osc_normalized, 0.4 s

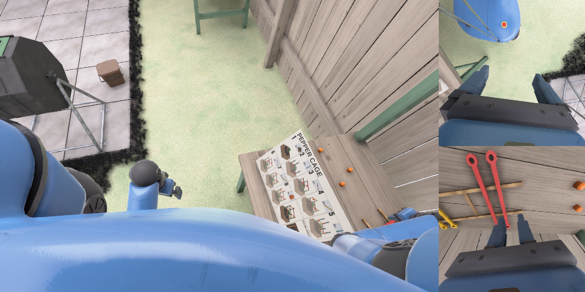R 298 -670 809, 18 -20 -96, 74 67 0, 26. L 212 238 915, 0 0 -100, 0 100 0, 94. Base. Camera 91 12 1634, 44 9 -90, 19 -98 0

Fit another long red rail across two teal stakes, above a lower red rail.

[-0.075, -0.160, -0.404, 0.031, 0.019, -0.080, 0.44, 0.000, 0.000, 0.000, 0.000, 0.000, 0.000, -1.00, 0.000, 0.000, 0.000]
